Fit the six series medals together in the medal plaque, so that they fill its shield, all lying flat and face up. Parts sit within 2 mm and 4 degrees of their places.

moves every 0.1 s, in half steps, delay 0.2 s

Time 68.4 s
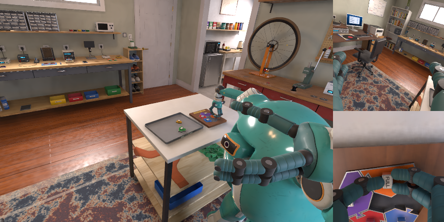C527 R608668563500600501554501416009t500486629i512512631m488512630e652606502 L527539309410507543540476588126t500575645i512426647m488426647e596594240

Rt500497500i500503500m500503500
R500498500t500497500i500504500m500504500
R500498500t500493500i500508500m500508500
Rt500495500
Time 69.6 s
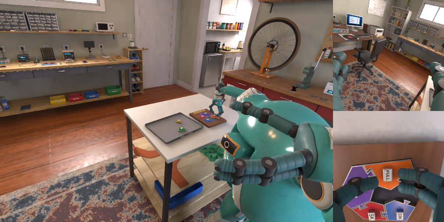C527 R607663562500600501557501418026t500477629i512521631m488521631e653603502 L527539308410507543540476588126t500575645i512426647m488426647e596594240

R433486489501416498500e470486524
R428494490498410499500e468484526
R428496490498410499500e462486528
R429496488500412500500e464488524
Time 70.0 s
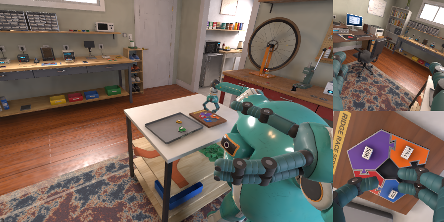C527 R594656560500600502592501461026t500477629i512521631m488521631e649599506 L527539308410507543540476588126t500575645i512426647m488426647e596594240

R431496484501412498500e462486523
R433498479501410498500e460490523
R433498474498410499500
R435500469498412499500
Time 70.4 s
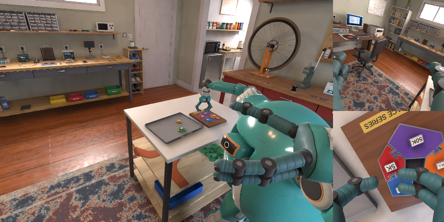C527 R577655556500600502593499536026t500477629i512521631m488521631e638595513 L527539308410507543540476588126t500575645i512426647m488426647e596594240

R437502463500412500500
R440502458500410500500
R442504452498410499500
R442506446498412499500
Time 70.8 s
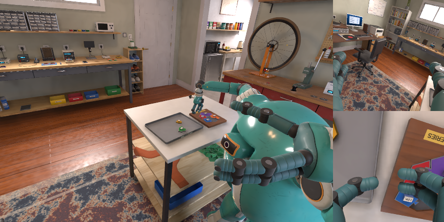C527 R564656549500600501556499583026t500477629i512521631m488521631e632593516 L527539309410507543540476588126t500575645i512426647m488426647e596594240

R442506441500412500500
R444508436500410500500
R448510433498412499500
R449510431498412499500e459496509
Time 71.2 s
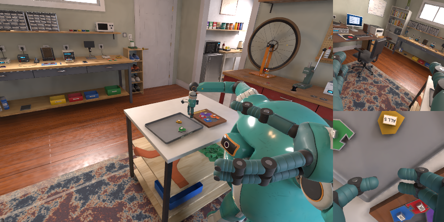C527 R552657537500600501492499600026t500477629i512521631m488521631e625590519 L527539309410507543540476588126t500575645i512426647m488426647e596594240

R449510431498412499500
R448512433498414499500
R453516441498422499500
R470524462499450502500
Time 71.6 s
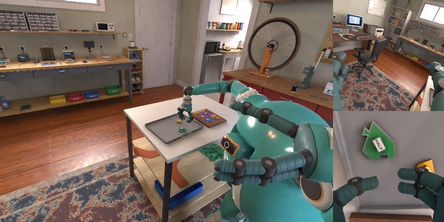C527 R540659522501600501431500572026t500477629i512521631m488521631e615588521 L527539309410507543540476588126t500575645i512426647m488426647e596594240

R486526481499476502500
R497518492
hold
R500502500500500500500
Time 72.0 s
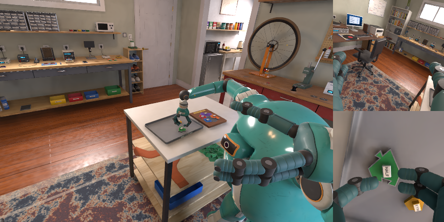C527 R535664514501600501411500545026t500477629i512521631m488521631e607588522 L527539309410507543540476588126t500575645i512426647m488426647e596594240

hold
hold
R500508500
R501516498
R501522498
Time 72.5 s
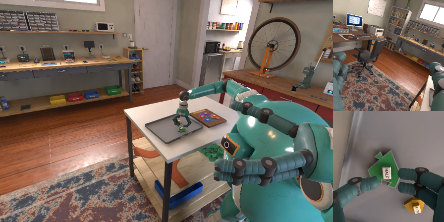C527 R535665514501600501411500545026t500477629i512521631m488521631e606588522 L527539308410507543540476588126t500575645i512426647m488426647e596594240

R499522497
R501520498
R500514500
R500508500
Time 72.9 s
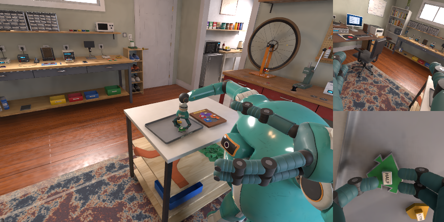C527 R535669514501600501411500545026t500477629i512521631m488521631e606590522 L527539308410507543540476588126t500575645i512426647m488426647e596594240

R500502500
hold
hold
Rt500505501i500495500m500496500
Rt500506501m500495500
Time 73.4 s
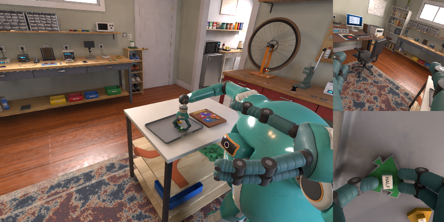C527 R535671514501600501411500545026t500477629i512521631m488521631e606591522 L527539308410507543540476588126t500575645i512426647m488426647e596594240

Rt500505500i500495500m500495500
Rt500504500i500494500m500495500
Ri500495500m500495500
Rt500503500i500494500m500495500
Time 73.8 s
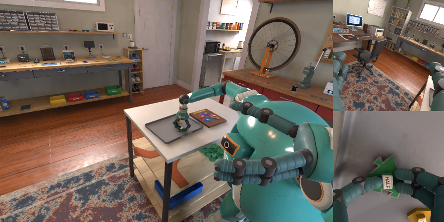C527 R535671514501600501411500545016t500483630i512516631m488516631e606591522 L527539308410507543540476588126t500575645i512426647m488426647e596594240

Rt500498499i500500499m500498500
Rt500506495i500494496m500495497
Rt500514490i500489492m500490493
Rt500519487i500485491m500486491
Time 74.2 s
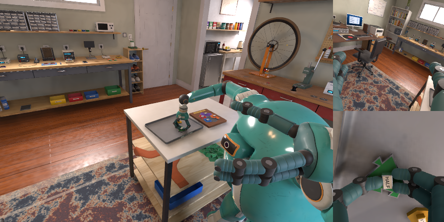C527 R535671514501600501411500545013t500483630i512513631m488513631e606591522 L527539308410507543540476588126t500575645i512426647m488426647e596594240

Rt500517489
Rt500518489i500484492m500485492
Ri500484491
Rm500485491
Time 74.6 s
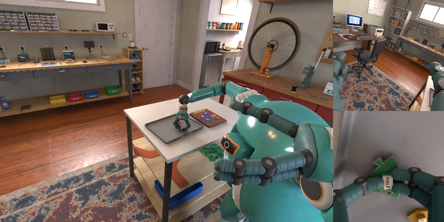C527 R535671514501600501411500545009t500485628i512512630m488512630e606591522 L527539309410507543540476588126t500575645i512426647m488426647e596594240

hold
R500498500
R500484500
R504466502500504500500
R516452509500526500500e525480502
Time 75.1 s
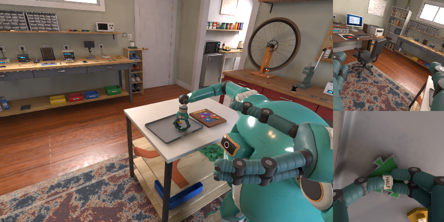C527 R535671514501600501411500545009t500486629i512512631m488512630e606591522 L527539309410507543540476588126t500575645i512426647m488426647e596594240

R532448516500548500500e542486498 Le504498500
R546462524499568502500
R555484529500582500500
R555488529500588500500
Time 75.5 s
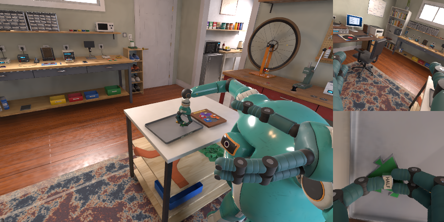C527 R540661516500600500425500566009t500486629i512512631m488512630e611587522 L527539308410507543540476588126t500575645i512426647m488426647e597593240

R559492531500588500500
R559492531500588500500
R557492530500588500500
R557494530500586500500
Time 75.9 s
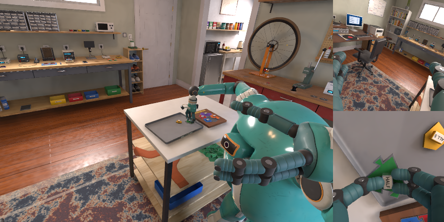C527 R554658524500600500491500600009t500486629i512512631m488512630e628591518 L527539309410507543540476588126t500575645i512426647m488426647e597593240

R558496528500588500500
R558496528500588500500
R558498528500588500500
R558500528498588499500m500484490
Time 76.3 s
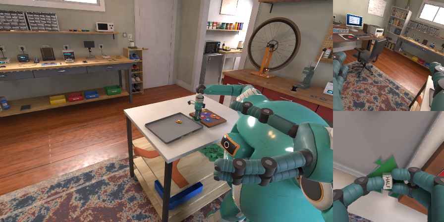C527 R565657529500600500548500588009t500486629i512512631m488512630e637594514 L527539309410507543540476588126t500575645i512426647m488426647e597594240

R558502528498588499500
R558504528500588500500
R559506529501588498500
R560506527499588497500e528520475
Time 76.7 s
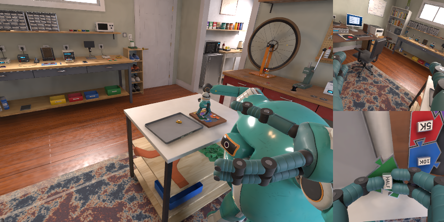C527 R578657536499600499592501539009t500486629i512512631m488512630e646597509 L527539309410507543540476588126t500575645i512426647m488426647e597594240

R558506526498586499500
R556508527500588500500
R556508526500588500500
R556508526500586500500
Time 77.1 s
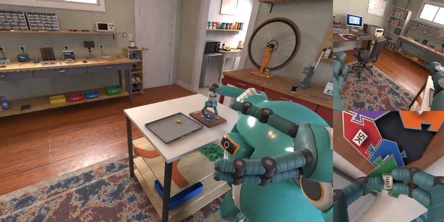C527 R592659543499600499593500464009t500486629i512512631m488512630e654602501 L527539309410507543540476588126t500575645i512426647m488426647e597594240

R553510524501578498500
R538516518501556498500
R521520511500534500500e502520490
R509512504500514500500
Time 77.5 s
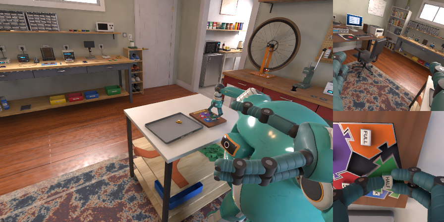C527 R602661548499600499563500422009t500486629i512512631m488512630e658604498 L527539309410507543540476588126t500575645i512426647m488426647e597594240

hold
hold
R500500500500500500500
hold
R497506501
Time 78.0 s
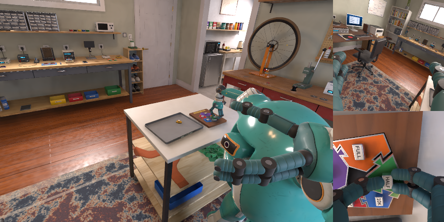C527 R604664549499600499554500416009t500486629i512512631m488512630e658606496 L527539308410507543540476588126t500575645i512426647m488426647e597593240

R496512500502500501500
R498512499
R501510498
R500508500
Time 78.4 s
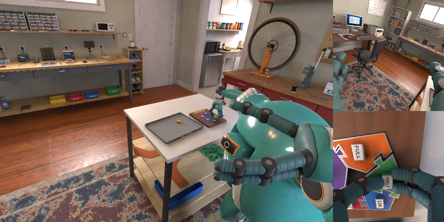C527 R604666549499600500554500416009t500486629i512512631m488512630e658607496 L527539309410507543540476588126t500575645i512426647m488426647e597593240

R500508500
R500506500
R500506500
R500504500
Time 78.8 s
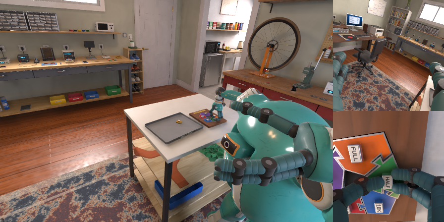C527 R604668549499600500554500416009t500486629i512512631m488512630e658608496 L527539309410507543540476588126t500575645i512426647m488426647e597593240

R500502500
Rt500517489i500483490m500484489
hold
hold
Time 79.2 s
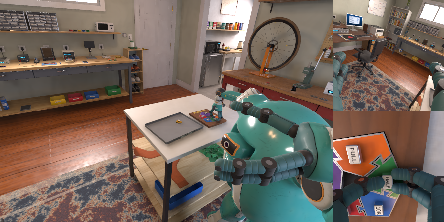C527 R604669549499600500554501416009t500485629i512512631m488512630e657609496 L527539309410507543540476588126t500575645i512426647m488426647e597593240

Rt500509495i500491495m500491495
R500498500t500501500i500499500m500499500
Rt500498500i500501500m500501500
R500496500t500497500i500503500m500503500
Rt500497499i500504499m500504499
R500498500t500493499i500508499m500508499
Rt500495500m500507500
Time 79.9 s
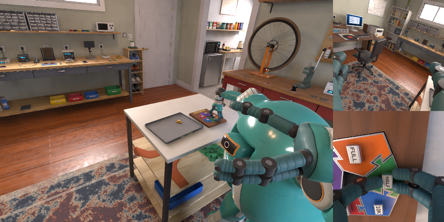C527 R604668549499600500554501416013t500483630i512513631m488513631e658608496 L527539308410507543540476588126t500575645i512426647m488426647e597593240

Rt500497500
hold
hold
R500484500
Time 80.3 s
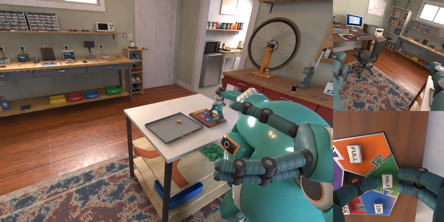C527 R604668549499600500554501416026t500478629i512521630m488520630e658608496 L527539308410507543540476588126t500575645i512426647m488426647e597593240

R496466500502500501500
R474454500510492502500
R450450501522484505500
R424464501534478508500
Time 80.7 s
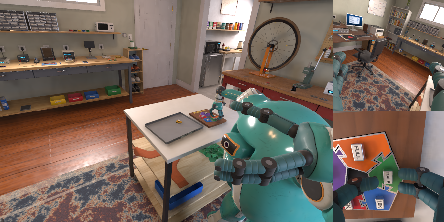C527 R603663549498600502555502416027t500477629i512521630m488521630e658606497 L527539309410507543540476588126t500575645i512426647m488426647e597593240

R406484502541472506500e481516509
R396496505540470503500
R396498505534470501500
R396500505523470497500
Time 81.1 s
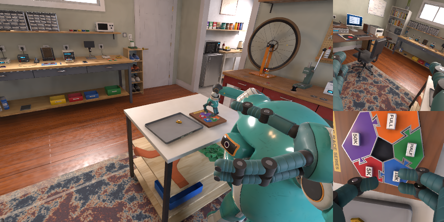C527 R588657550493597523567522429027t500477629i512521630m488521630e656606498 L527539308410507543540476588126t500575645i512426647m488426647e597593240

R396502506510472491500
R395506508497472486500
R395508508485470483500
R397512509473470482500
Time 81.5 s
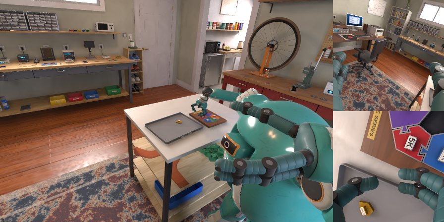C527 R565656551488592538581531450027t500477629i512521630m488521630e643607507 L528539308410507543540476588126t500575645i512426647m488426647e597593240

R398512510465472481500e367482540
R407514509465474485500
R419518507468476489500e379482515
R444520505477484493500e409486505
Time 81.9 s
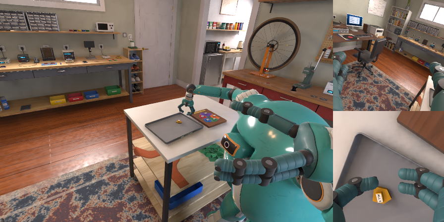C527 R539660553496599515595508468027t500477629i512521630m488521630e609602520 L527539309410507543540476588126t500575645i512426647m488426647e597594240

R472522504491492496500
R491520501496496498500
hold
R500502500
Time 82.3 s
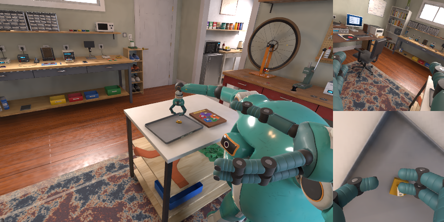C527 R529663553501600501598499478027t500477629i512521630m488521630e596600520 L527538308410507543540476588126t500575645i512426647m488426647e597593240

hold
hold
R503500493
R506500481
R511500463
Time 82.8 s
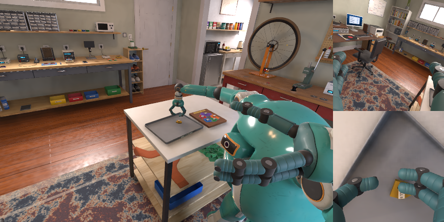C527 R529665553501600500598499478027t500477629i512521630m488521630e595601520 L527539308410507543540476588126t500575645i512426647m488426647e597593240

R513500449
R513500453
R509500467
R505500483
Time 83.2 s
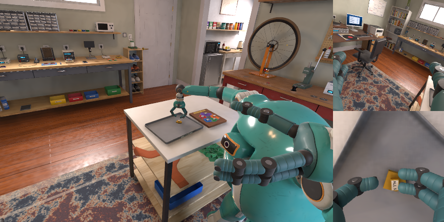C527 R531665546501600500598499478027t500477629i512521630m488521630e601601520 L527539309410507543540476588126t500575645i512426647m488426647e597593240

hold
hold
R500508500
R500516500
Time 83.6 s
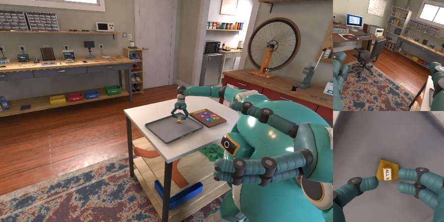C527 R533665541501600500598499478027t500477629i512521630m488521630e604600520 L527539309410507543540476588126t500575645i512426647m488426647e597593240

R499520502
R500522500
R500520500
R500514500
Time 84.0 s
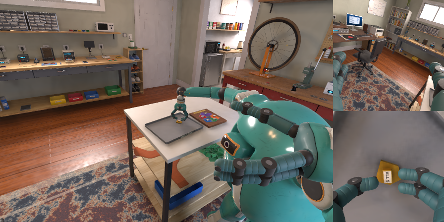C527 R533668541501600500598499478027t500477629i512521630m488521630e604602520 L527539308410507543540476588126t500575645i512426647m488426647e597593240

hold
R500502500
hold
hold
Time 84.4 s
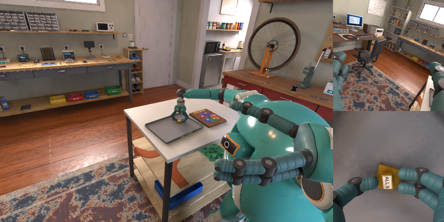C527 R533671541501600500598499478027t500477629i512521630m488521630e603603519 L527539308410507543540476588126t500575645i512426647m488426647e597593240

Rt500505500i500496500m500496500
Rt500506500i500495500m500495500
hold
Rt500503500i500495500m500495500
Ri500495500m500495500
Rt500502500i500495500m500495500
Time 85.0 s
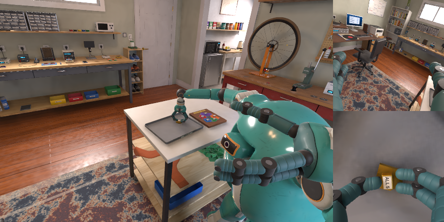C527 R533671541501600500598499478018t500482629i512517630m488517630e603603519 L527539308410507543540476588126t500575645i512426647m488426647e597593240

Rt500503500i500495500m500495500
Rt500502499i500498499m500498499
Rt500509494i500493495m500493495
Rt500516489i500487492m500487492
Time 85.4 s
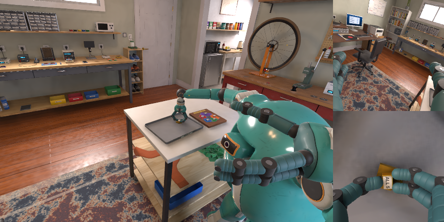C527 R533671541501600500598499478012t500484630i512513631m488512631e603603519 L527539308410507543540476588126t500575645i512426647m488426647e597593240

Rt500517488i500486491m500486491
Rt500518489i500485492m500485492
hold
Rt500518488i500484491m500484491
